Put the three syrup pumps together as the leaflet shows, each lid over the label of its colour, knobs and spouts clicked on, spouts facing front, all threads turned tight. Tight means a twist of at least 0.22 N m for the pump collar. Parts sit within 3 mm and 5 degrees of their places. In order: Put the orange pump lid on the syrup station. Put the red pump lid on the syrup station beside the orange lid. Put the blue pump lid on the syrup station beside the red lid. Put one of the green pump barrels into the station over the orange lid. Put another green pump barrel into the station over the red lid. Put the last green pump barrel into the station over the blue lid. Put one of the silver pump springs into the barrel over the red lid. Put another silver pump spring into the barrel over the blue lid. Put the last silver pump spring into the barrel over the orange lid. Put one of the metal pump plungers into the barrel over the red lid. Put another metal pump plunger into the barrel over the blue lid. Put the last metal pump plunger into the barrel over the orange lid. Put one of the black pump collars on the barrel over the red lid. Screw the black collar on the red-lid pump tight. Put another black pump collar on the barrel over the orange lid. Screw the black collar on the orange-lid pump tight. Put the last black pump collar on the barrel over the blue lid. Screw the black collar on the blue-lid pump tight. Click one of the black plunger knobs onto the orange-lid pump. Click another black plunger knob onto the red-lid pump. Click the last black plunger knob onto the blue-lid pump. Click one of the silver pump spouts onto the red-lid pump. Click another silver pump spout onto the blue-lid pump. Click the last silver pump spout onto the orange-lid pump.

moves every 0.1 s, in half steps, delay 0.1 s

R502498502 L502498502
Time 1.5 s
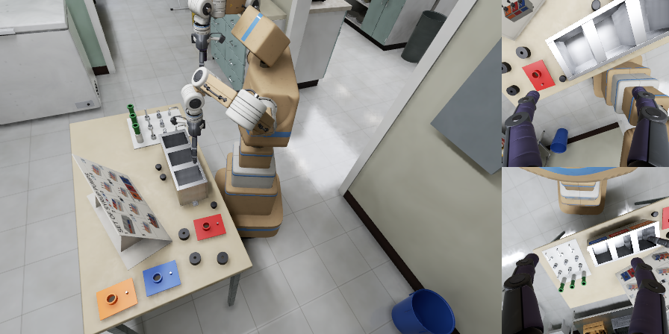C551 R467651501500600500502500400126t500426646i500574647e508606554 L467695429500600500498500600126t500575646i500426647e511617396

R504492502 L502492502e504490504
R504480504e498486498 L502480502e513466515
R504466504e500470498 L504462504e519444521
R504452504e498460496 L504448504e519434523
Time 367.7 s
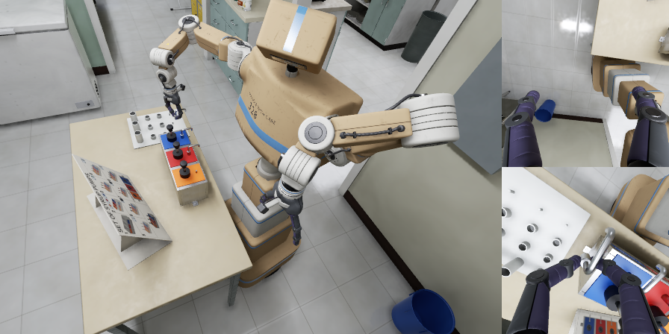C551 R431721501504600502581498442009t500487645i500513646e449634544 L538659333500600500443500582126t500574646i500426647e593572342

R547450404502500496500e451450417
R548460402502500494500e453442403
R550472397e456450391
R550486393500502494500e465456382
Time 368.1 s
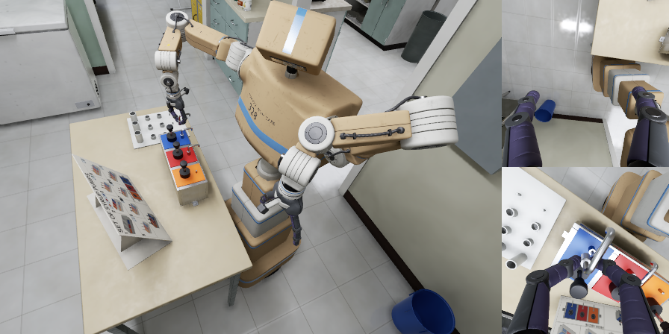C551 R441711479506600504581497442009t500487645i500513646e437621522 L538659333500600500443500582126t500574646i500426647e594573342

R550494393e475468376
R550498393500500496500e483482377
R552500393e493498377
R550510397500500496500e501508382
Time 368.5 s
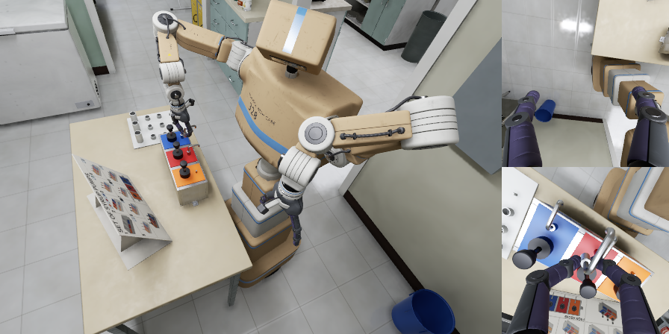C551 R450710459508600505581497442009t500487645i500513646e434617502 L538659333500600500443500582126t500574646i500426647e594572342

R548522399e508516384
R545536406498500496500
R543546412
R532546432498500498500
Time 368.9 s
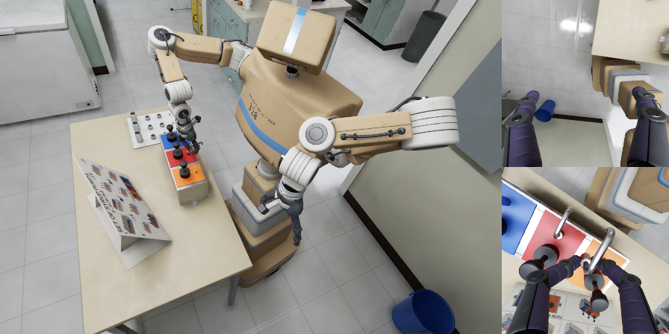C551 R460715438510599506581495442009t500487645i500513646e435620478 L538659333500600500443500582126t500574646i500426647e594573342

R520538457
R509524480
R504510496
hold
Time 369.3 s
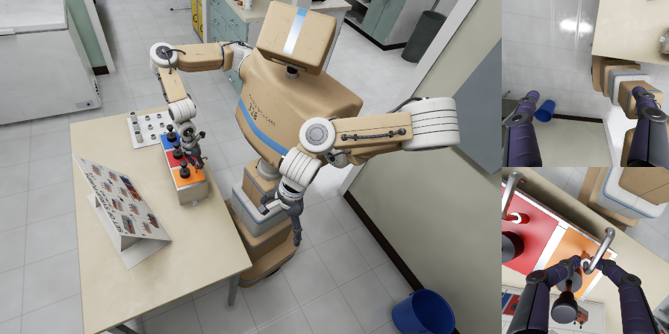C551 R465724427511599506581494442009t500487645i500513646e439627466 L538659332500600500443500582126t500574646i500426647e594573342

hold
hold
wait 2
R500496504
hold
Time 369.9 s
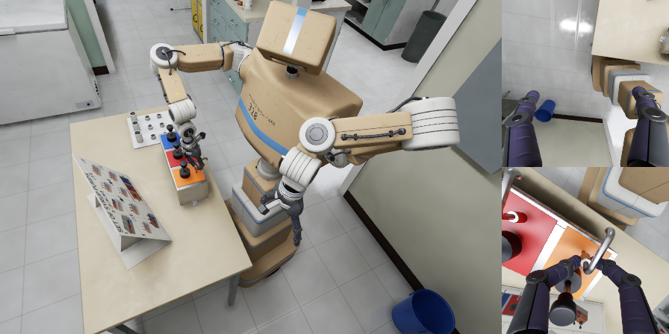C551 R465724427511599505581494442009t500487645i500513646e438627466 L538659332500600500443500582126t500574646i500426647e594573342

R500498504
hold
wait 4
R500502502502504500500
R500506502502508502500
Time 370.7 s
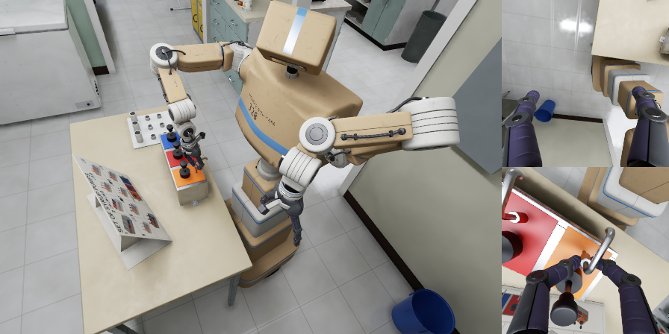C551 R465724427511599505581494441009t500487645i500513646e438628466 L538659332500600500443500582126t500574646i500426647e594573342

R502510502502508502500
R502512502502508502500
R500512502i500476488
R500508502
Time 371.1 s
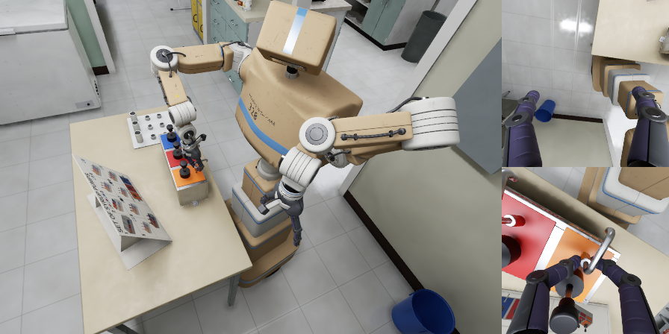C551 R465726427510599506578496437009t500487645i500513646e439629465 L538659332500600500443500582126t500574646i500426647e594573342

R502506502
R502506502
hold
hold
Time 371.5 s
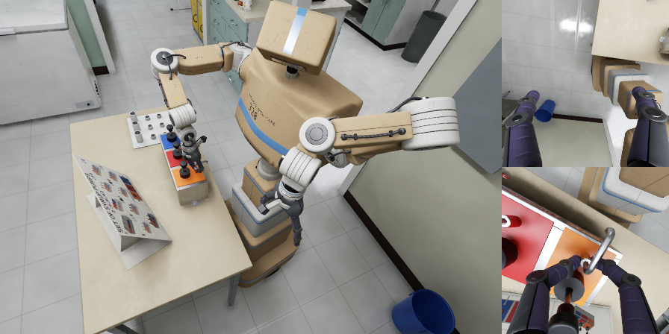C551 R465728427510599506577496436009t500487645i500513646e439631465 L538659332500600500443500582126t500574646i500426647e594573342

hold
R500502504t500526485i500462475
R500504504t500538473i500449455
R500506502t500539471i500448451
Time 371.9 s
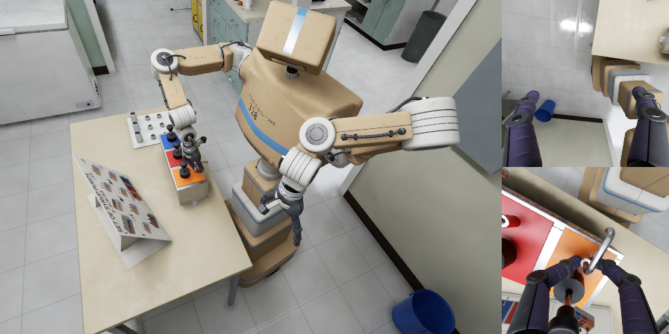C551 R465729427510599506577496437007t500488645i500512646e439631465 L538659332500600500443500582126t500574646i500426647e594573342

R502504502t500539471i500448451
Ri500448450
hold
hold
R500502504498502498500
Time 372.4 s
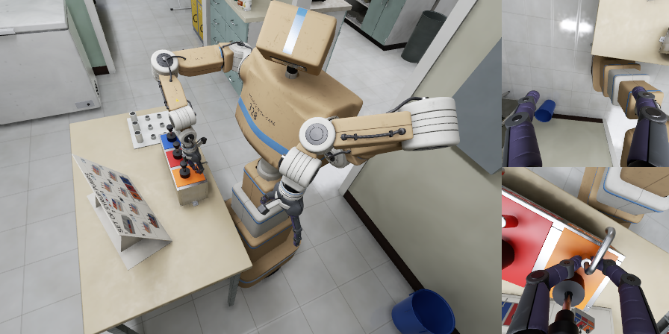C551 R465730427510599506577496437007t500489644i500513646e439632464 L538659332500600500443500582126t500574646i500426647e594573342

R500508504496504498500
R500512504
R500512502
R500516502
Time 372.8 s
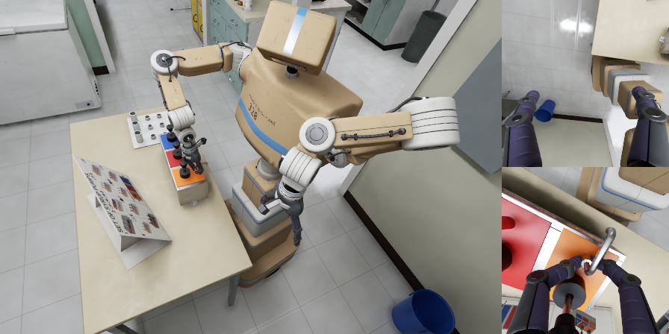C551 R465731427511599504576494435007t500489644i500513645e438633466 L538659333500600500443500582126t500574646i500426647e594573342

R500518502
R502518502t500538471i500448452
hold
R502516502
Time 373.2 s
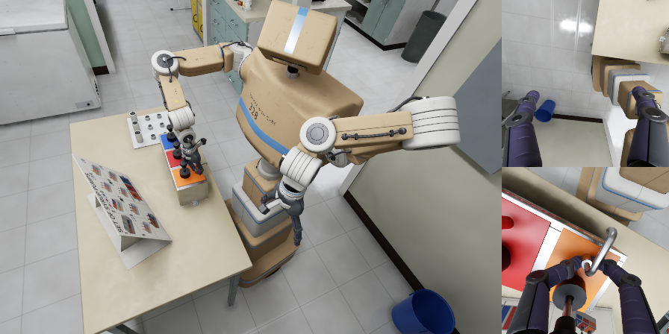C551 R464732427511599504576495435007t500490644i500513645e438634466 L538659333500600500443500582126t500574646i500426647e593573342

hold
R502512502
R502504502
R502494502t500529481i500455468
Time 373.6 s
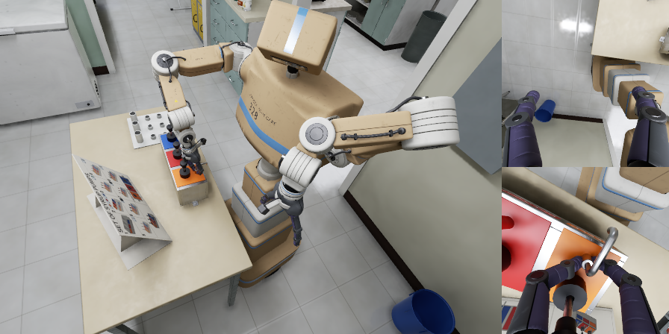C551 R464732427511599504576494435007t500490643i500514645e438634466 L538659333500600500443500582126t500574646i500426647e593573342

R502494502t500511495i500482493
R502494502t500499500i500501500
R504494502500500500500t500497500i500502500
Rt500496500i500504500e502494496
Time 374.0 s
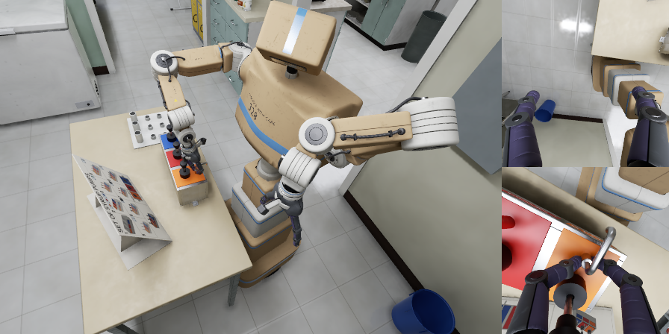C551 R464731427511599505576494435012t500487644i500516646e438633466 L538659332500600500443500582126t500574646i500426647e594573342

Rt500493501i500505500
Rt500492501i500505500
R500498502t500494501
Rt500497501
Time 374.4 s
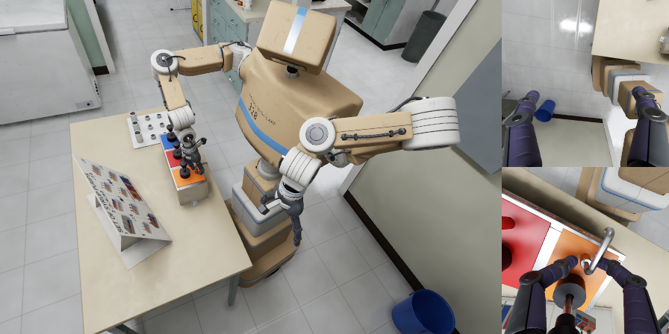C551 R465731427511599505576494435023t500480645i500520646e438632466 L538659332500600500443500582126t500574646i500426647e594573342

R500496502
R502480502
R502462504
R502444504498500504500
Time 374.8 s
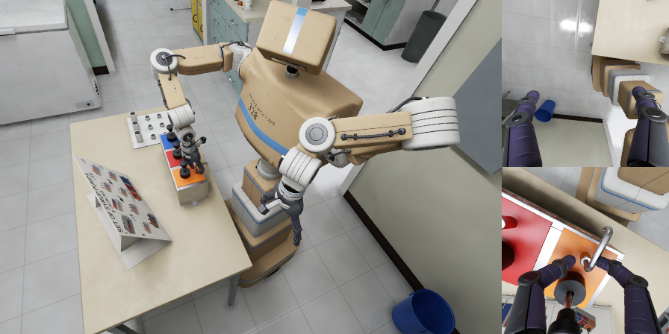C551 R465727427511599504576494435026t500478646i500521646e438630466 L538659332500600500443500582126t500574646i500426647e594573342

R502434504498500506500t500493500i500507500
R508428504498500508500t500487500i500513500
R514428509495500510500e508442506
R525434515495500510500t500493500e510446505
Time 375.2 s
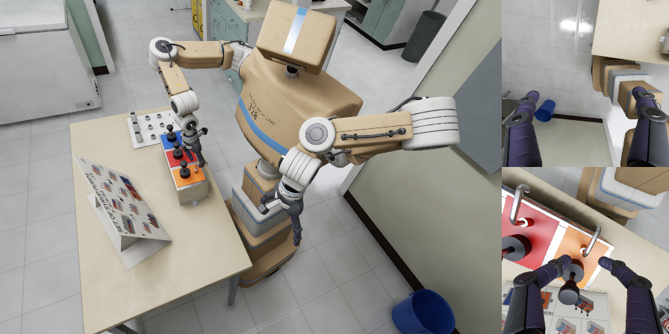C551 R466713428505600502576497435046t500468646i500531646e439619468 L538659332500600500443500582126t500574646i500426647e594573342

R537444518497500510500i500503500
R543460520
R543474520500500504500
R527486514
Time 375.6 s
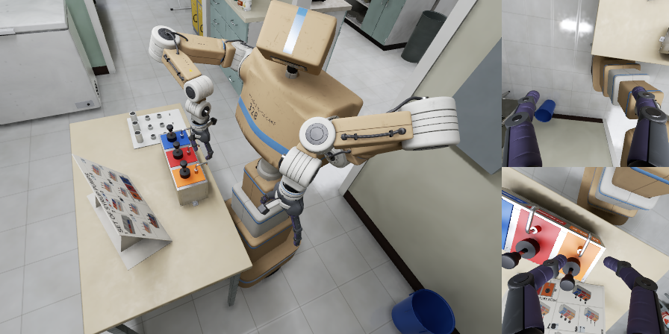C551 R474704431500600500576500435051t500466646i500533646e441612467 L538659332500600500443500582126t500574646i500426647e594573342

R512494507
R502498504
hold
hold
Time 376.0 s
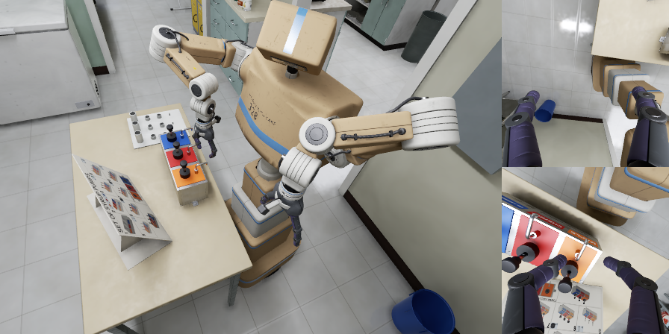C551 R475704432500600500576500435051t500466646i500533646e441612467 L538659332500600500443500582126t500574646i500426647e594573342

hold
hold
hold
hold
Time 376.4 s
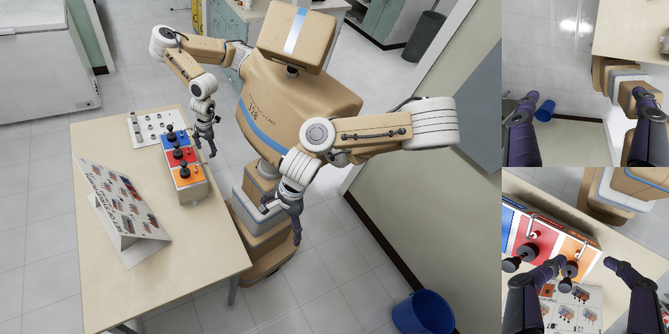C551 R475704432500600500576500435051t500466646i500533646e441612467 L538659332500600500443500582126t500574646i500426647e594573342

hold
hold
hold
hold
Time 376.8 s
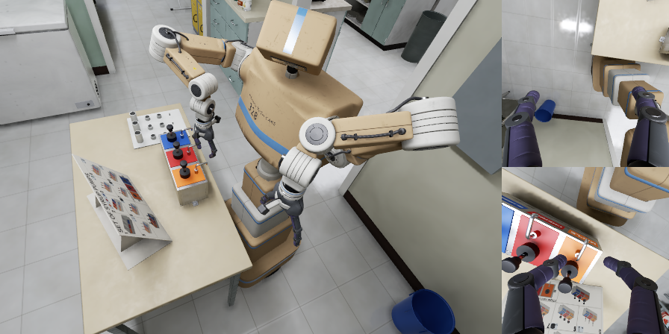C551 R475704432500600500576500435051t500466646i500533646e441612467 L538659332500600500443500582126t500574646i500426647e594573342

done
